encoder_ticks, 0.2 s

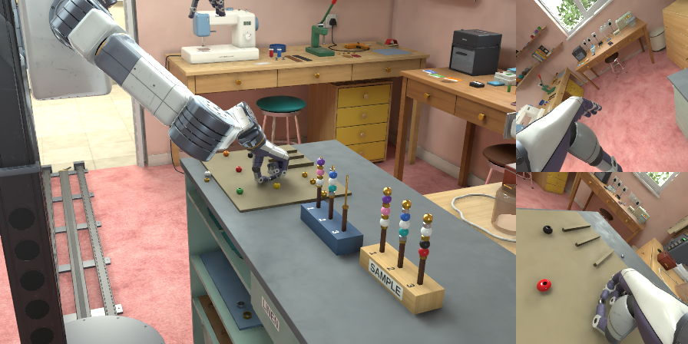R joints 45 48 -78 109 22 -56 60, 504 -160 3, 0 0 -100, 97 25 0, 2, tips 18 34 105, 18 57 107, 7 44 67, -10 40 59, -21 40 54. L joints 79 74 -51 117 69 -96 52, 500 375 385, 0 0 -100, -96 -29 0, 96, tips 15 12 123, 21 -106 124, 4 -106 125, -13 -107 122, -28 -104 102. Torso joints 760. Base. Camera -22 -1452 591, 33 87 -37, 93 -36 0
2557,2598,1161,3289,2303,1415,2726,2,18,34,105,18,57,107,7,44,67,-10,40,59,-21,40,54,2952,2885,1464,3380,2832,955,2644,96,15,12,123,21,-106,124,4,-106,125,-13,-107,122,-28,-104,102,760,0,0,2048

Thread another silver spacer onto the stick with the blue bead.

2570,2607,1168,3311,2322,1396,2719,0,18,36,105,19,55,106,7,44,65,-10,40,59,-21,41,53,2952,2886,1465,3380,2833,955,2644,96,15,12,123,21,-106,124,4,-106,125,-13,-107,122,-28,-104,102,760,0,0,2048
